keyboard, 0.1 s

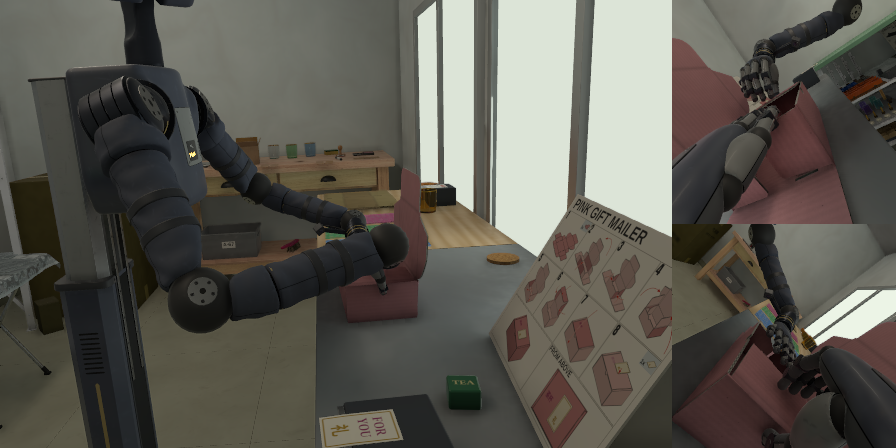R 70 358 1025, 15 86 48, -17 -46 87, 45, tips 15 19 124, 21 78 125, 4 81 125, -12 85 122, -27 86 109. L 38 432 1231, 1 83 -55, -19 54 82, 27, tips 48 -106 74, 27 -144 97, 4 -153 102, -18 -145 98, -40 -122 86. Base. Camera 442, -1 22 97, 100 6 0

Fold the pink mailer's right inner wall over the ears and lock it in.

R> f3 w1 k4 z13 middle 0 -1 0 ring 0 -1 0 little 0 -2 0 L> z2
